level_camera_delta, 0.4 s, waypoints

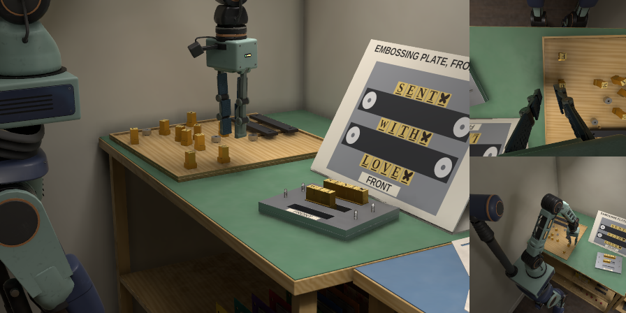R -10 400 1586, 0 100 -1, -68 1 73, 32. Base. Camera 498, 0 28 96, 100 2 0

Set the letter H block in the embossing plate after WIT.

R438500604500567500500 B500500500
